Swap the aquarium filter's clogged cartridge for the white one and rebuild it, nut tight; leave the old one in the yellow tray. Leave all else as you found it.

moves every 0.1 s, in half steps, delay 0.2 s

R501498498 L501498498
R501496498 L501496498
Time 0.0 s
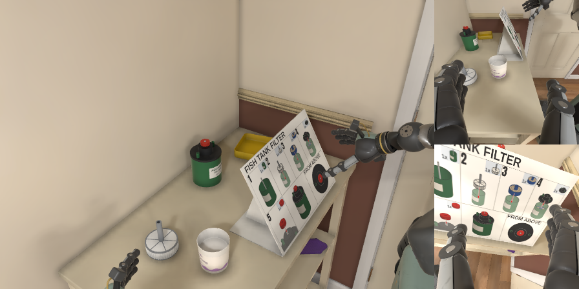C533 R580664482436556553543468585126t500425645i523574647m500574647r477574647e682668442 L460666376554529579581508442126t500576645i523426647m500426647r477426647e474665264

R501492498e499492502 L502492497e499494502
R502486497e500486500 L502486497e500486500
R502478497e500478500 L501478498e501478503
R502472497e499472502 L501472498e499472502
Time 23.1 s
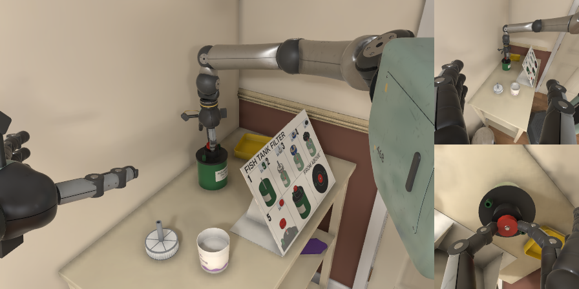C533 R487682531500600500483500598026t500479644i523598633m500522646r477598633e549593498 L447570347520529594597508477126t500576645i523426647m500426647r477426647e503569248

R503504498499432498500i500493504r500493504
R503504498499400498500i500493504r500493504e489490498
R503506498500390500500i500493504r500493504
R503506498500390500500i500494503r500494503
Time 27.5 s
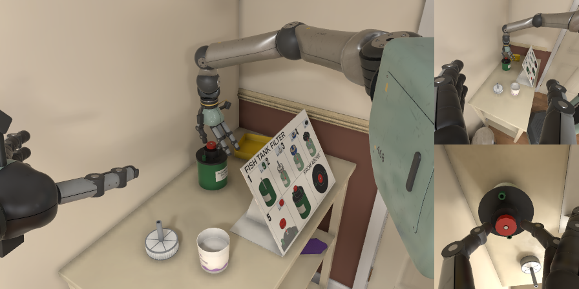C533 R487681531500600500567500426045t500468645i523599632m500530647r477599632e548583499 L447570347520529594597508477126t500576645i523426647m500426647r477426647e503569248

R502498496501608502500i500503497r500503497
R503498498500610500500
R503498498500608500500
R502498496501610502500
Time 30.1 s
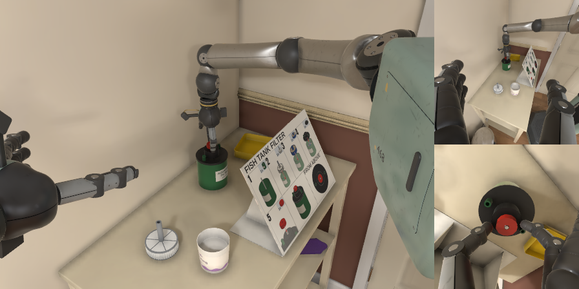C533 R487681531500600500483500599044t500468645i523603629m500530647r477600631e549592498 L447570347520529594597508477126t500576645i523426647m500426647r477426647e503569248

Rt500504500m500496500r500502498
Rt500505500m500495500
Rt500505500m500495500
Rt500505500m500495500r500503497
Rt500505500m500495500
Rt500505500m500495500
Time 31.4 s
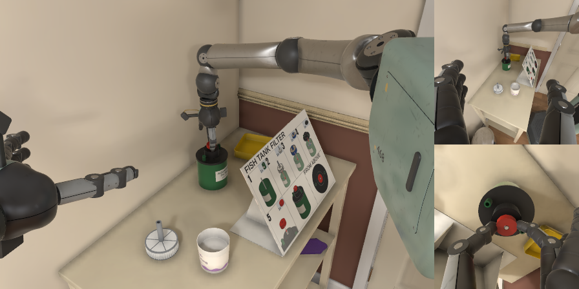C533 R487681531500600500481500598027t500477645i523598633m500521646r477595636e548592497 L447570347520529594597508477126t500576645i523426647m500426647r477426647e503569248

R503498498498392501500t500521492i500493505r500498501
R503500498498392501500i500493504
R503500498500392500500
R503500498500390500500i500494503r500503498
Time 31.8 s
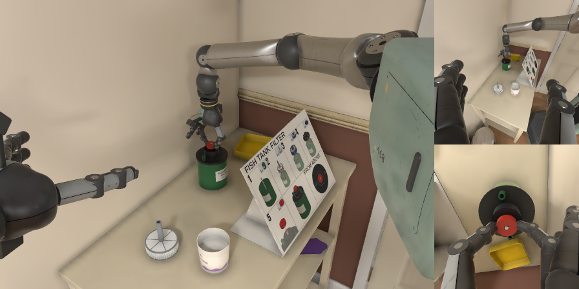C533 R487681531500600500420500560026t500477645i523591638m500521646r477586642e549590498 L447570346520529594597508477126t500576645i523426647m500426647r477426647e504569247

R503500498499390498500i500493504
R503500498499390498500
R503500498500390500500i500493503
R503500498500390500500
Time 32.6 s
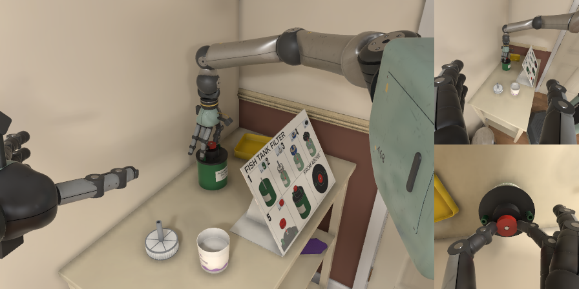C533 R487681531499600500447499415026t500477645i523578645m500521646r477586642e549587499 L447570346520529594597508477126t500576645i523426647m500426647r477426647e503569248

R503500498500390500500
R503500498500390500500e489488498
R505500497500388500500
R503500498502390499500
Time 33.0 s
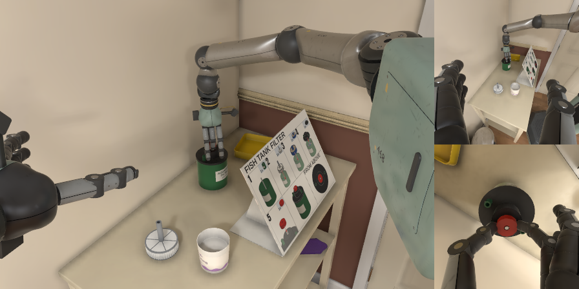C533 R487681531500600499527500404026t500477645i523578645m500521646r477586642e548585499 L447570347520529594597508477126t500576645i523426647m500426647r477426647e503569248

R503500498502390499500
R505500497500390500500
R505500497499390498500
R503500498499388498500
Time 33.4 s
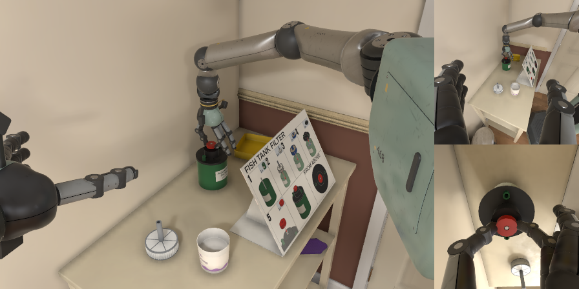C533 R486681531500600500589500454026t500477645i523578645m500521646r477586642e548583499 L447570346520529594597508477126t500576645i523426647m500426647r477426647e503569248

R503500498500390500500
R505500497500390500500
R505500497500390500500
R503500498499416498500
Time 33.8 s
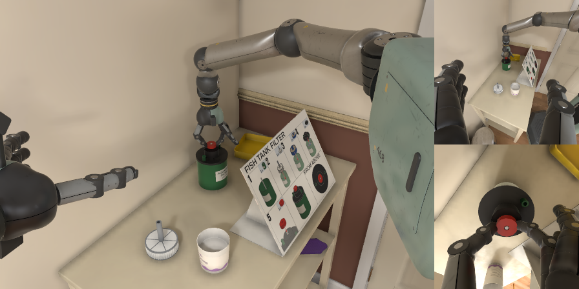C533 R486681531500600500593500535026t500477645i523578645m500521646r477586642e547581499 L447570346520529594597508477126t500576645i523426647m500426647r477426647e503569248

R503500498499458498500
hold
hold
R506498498t500516494m500476490r500502499
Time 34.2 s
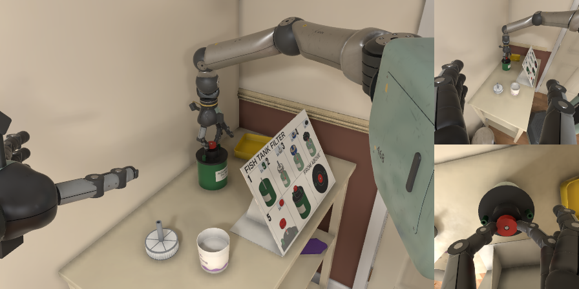C533 R486681531500600500566500575026t500477645i523578645m500521646r477586642e546580499 L447570346520529594597508477126t500576645i523426647m500426647r477426647e503569248

R506494498t500506499m500491498r500501500
Rt500499500m500500501
R505494497500508500500m500501500
R505494497501546502500t500500499
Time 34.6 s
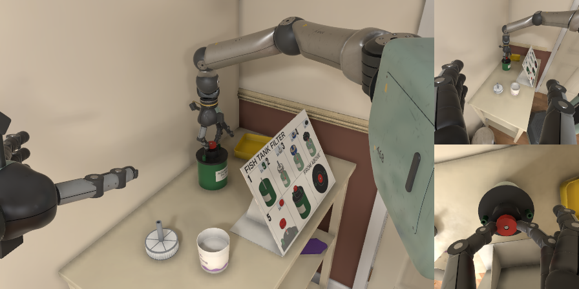C533 R487681531500600500566500575028t500476645i523578645m500522647r477586642e547580499 L447570347520529594597508477126t500576645i523426647m500426647r477426647e503569248

R503496498501588502500t500500499m500501499r500501500
R503496498500606500500t500498499i500502499m500503499r500502499
R502498499502608499500t500495500i500509496m500507500r500507495e488506494
R502498499502610499500t500494500i500513493r500512492
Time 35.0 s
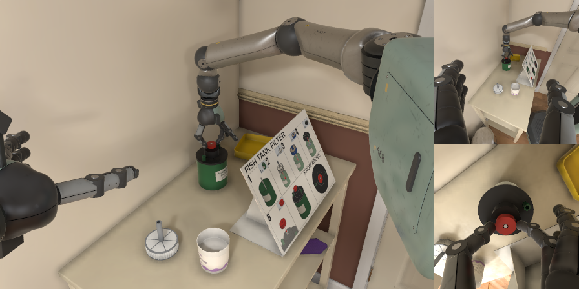C533 R487680531500600500592500540032t500473645i523578645m500523646r477585642e548580500 L447570346520529594597508477126t500576645i523426647m500426647r477426647e504569247

R501498497501610502500t500494500i500517490r500511492
R502498496501612502500t500498500i500515490r500509493
R503496498501610502500i500512491r500507494
R503496498500610500500i500507494r500505495
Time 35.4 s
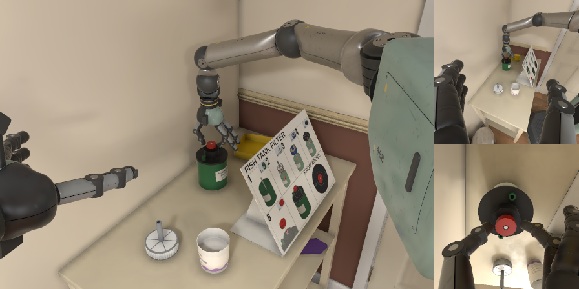C533 R487681531500600500595500469043t500469645i523590639m500529646r477595636e548582499 L447570347520529594597508477126t500576645i523426647m500426647r477426647e503569248

R502498496500610500500
R499498496502610499500i500502498
R503498498502608499500r500502499
R503498498501612502500
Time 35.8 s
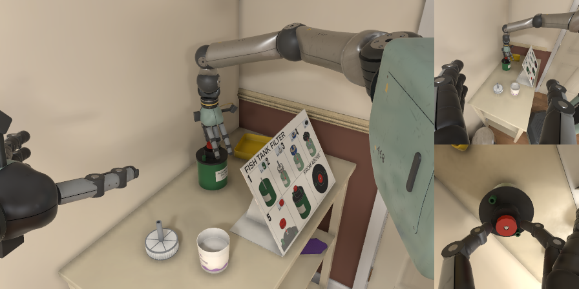C533 R487680531500600500532500405044t500468645i523601630m500530646r477601630e549584499 L447570347520529594597508477126t500576645i523426647m500426647r477426647e503569248

R503496498501612502500
R502496496500608500500e491502494
R502498496500608500500
R501496497501610502500
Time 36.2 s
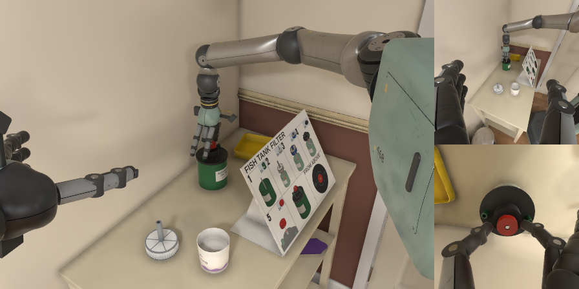C533 R487680531500600500460500408044t500468645i523602629m500530646r477603629e549586499 L447570347520529594597508477126t500576645i523426647m500426647r477426647e503569248

R503498498502610499500
R503498498500610500500
R502498496501608502500
R503496498503612501500
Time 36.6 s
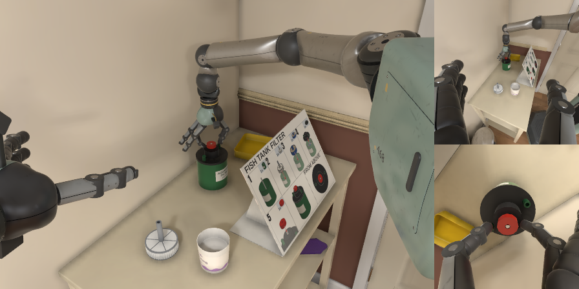C533 R487680531500600500403500476044t500468645i523602629m500530646r477603629e549587499 L447570347520529594597508477126t500576645i523426647m500426647r477426647e503569248

R502496496500608500500
R502498496500608500500
R503498498501610502500
R503500498501610502500
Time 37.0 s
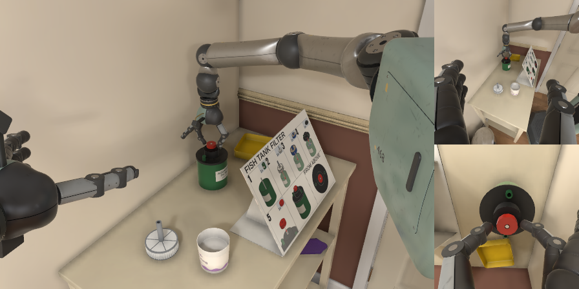C533 R487680531500600500412500547044t500468645i523602629m500530646r477603629e549589498 L447570347520529594597508477126t500576645i523426647m500426647r477426647e503569248

R503498498503604501500
R502498496500564500500
R502498496500522500500
hold
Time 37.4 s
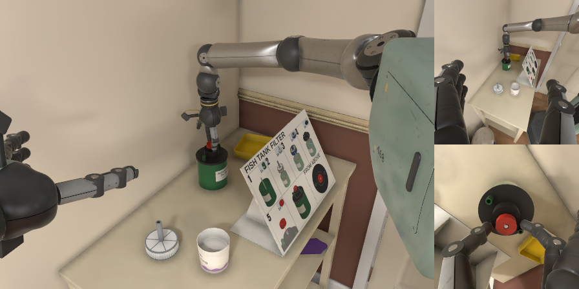C533 R487681531500600500479500598044t500468645i523602629m500530646r477603629e549591498 L447570347520529594597508477126t500576645i523426647m500426647r477426647e503569248

hold
Rt500501500m500499500
Rt500505500m500495500
hold
hold
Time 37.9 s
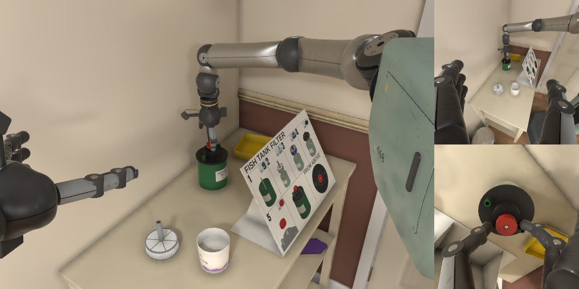C533 R487681531500600500483500599044t500468645i523602629m500530646r477603629e549592498 L447570347520529594597508477126t500576645i523426647m500426647r477426647e503569248

Rt500505500m500495500
Rt500505500
Rm500496500
Rt500501500m500499500
Rt500508498i500498502m500487496r500498502
Rt500515494i500496504m500475490r500495504
R503498498500492500500t500521492i500494505m500468486r500493506
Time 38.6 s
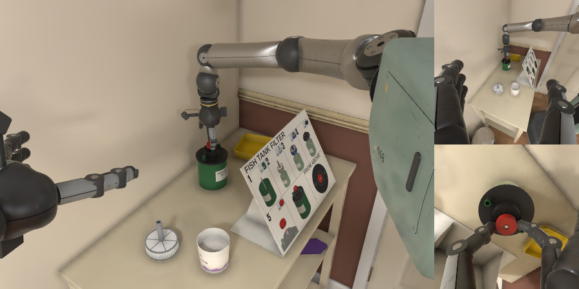C533 R487681531500600500483500598031t500475645i523602629m500524647r477603629e549592498 L447570347520529594597508477126t500576645i523426647m500426647r477426647e503569248

R502498496500454500500i500494505m500470486r500494505e494490499
R502498496500414500500t500521492i500494505m500469486r500494505
R502498496500396500500i500493505r500494505
R502500496498392501500i500493505r500493505
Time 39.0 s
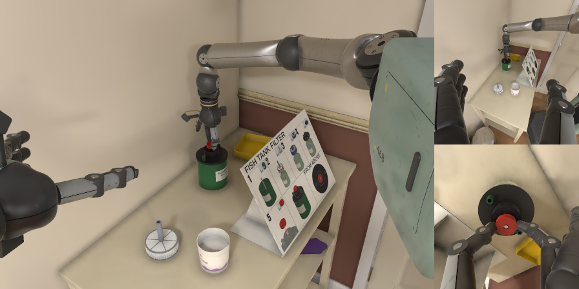C533 R487681531500600500460500591027t500476644i523596634m500521646r477596635e549591498 L447570347520529594597508477126t500576645i523426647m500426647r477426647e503569248

R504500495497388499500i500493504
R505500497499390498500i500493504
R505500497500390500500i500493504r500497502
R505500497500390500500i500493504
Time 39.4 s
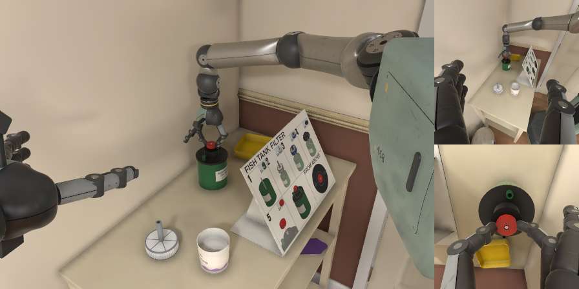C533 R487681531500600500406500533027t500477644i523588640m500521646r477590640e549589499 L447570347520529594597508477126t500576645i523426647m500426647r477426647e503569248

R505500497499390498500
R505500497499390498500
R505500497502390499500i500497501
R505500497502390499500
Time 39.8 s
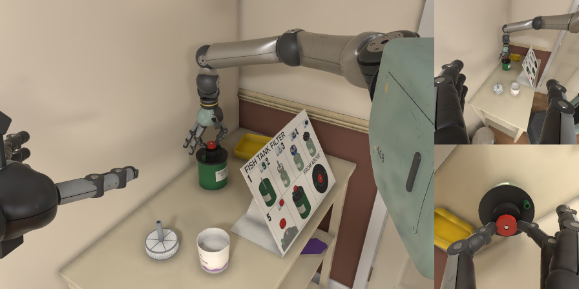C533 R486681531500600500407499462027t500477644i523582643m500521646r477587641e549587499 L447570347520529594597508477126t500576645i523426647m500426647r477426647e503569248

R505500497499390498500
R506500498499390498500i500498501
R506500498500390500500e494488499
R506500498500390500500
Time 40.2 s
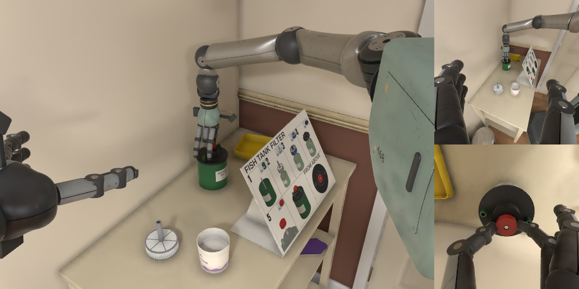C533 R486681531500600500475499403027t500477644i523579645m500521646r477587641e548586499 L447570347520529594597508477126t500576645i523426647m500426647r477426647e503569248

R506500498500390500500
R506500498502390499500
R506500498502392499500
R506500498499390498500
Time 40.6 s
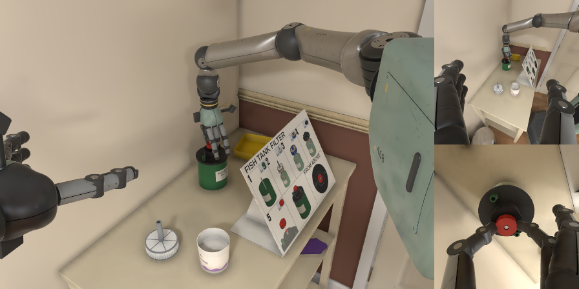C533 R486681531499600499555500417027t500477644i523577645m500521646r477587641e548583499 L447570346520529594597508477126t500576645i523426647m500426647r477426647e503569248

R506500498499388498500
R504500499500390500500
R504500499500390500500
R504500499500390500500
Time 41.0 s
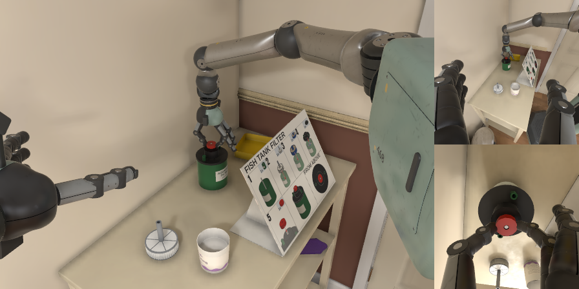C533 R486681531500600499599500484027t500477644i523577645m500521646r477587641e547582499 L447570346520529594597508477126t500576645i523426647m500426647r477426647e503569248

R504500499500390500500
R504500499500396500500e489488498
R504500499500436500500
R504500499500476500500
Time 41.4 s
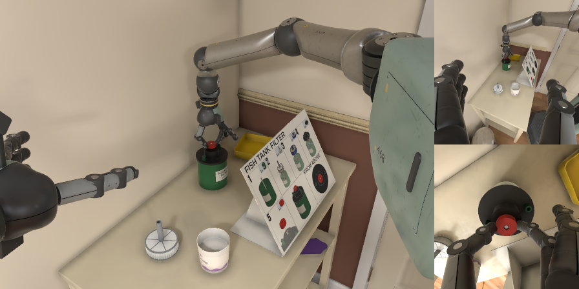C533 R487681531500600500579500561027t500477644i523577645m500521646r477587641e547580499 L447570346520529594597508477126t500576645i523426647m500426647r477426647e503569248

hold
hold
R503498498t500515495m500476491
R503494498t500505499m500491498
R503494498t500499500m500500501
